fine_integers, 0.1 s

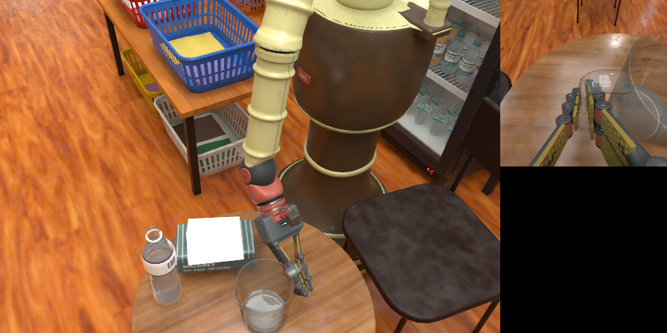R 502 468 633, -2 71 -70, 100 6 3, 8. Camera 859 843 1503, -36 -62 -70, -87 49 1
50247,46770,63302,-16898,-18195,-7429,843

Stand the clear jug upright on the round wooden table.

50289,46750,62598,-16921,-18256,-7526,0
